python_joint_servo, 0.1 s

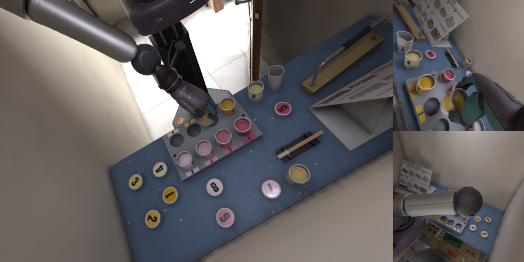R joints 73 69 46 130 21 -15 -107, 391 -48 157, 1 0 -100, 84 54 0, 48, tips 15 13 124, 24 76 126, 6 77 125, -10 42 56, -22 42 51. Torso joints 876. Base. Camera 733 -88 697, -47 -2 -88, 43 87 -25
arm.servo_j([1.273, 1.197, 0.810, 2.262, 0.369, -0.256, -1.861])
arm.gripper.move(0.048)
arm.move_thumb(0.015, 0.013, 0.124)
arm.move_index(0.024, 0.076, 0.126)
arm.move_middle(0.006, 0.077, 0.125)
arm.move_ring(-0.010, 0.042, 0.056)
arm.move_little(-0.022, 0.042, 0.051)
torso.move(0.876)
base.move(0.000, 0.000, 0.000)

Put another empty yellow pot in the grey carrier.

arm.servo_j([1.281, 1.344, 0.757, 2.264, 0.259, -0.334, -1.904])
arm.gripper.move(0.033)
arm.move_thumb(0.018, 0.043, 0.118)
arm.move_index(0.022, 0.059, 0.122)
arm.move_middle(0.006, 0.062, 0.121)
arm.move_ring(-0.010, 0.043, 0.056)
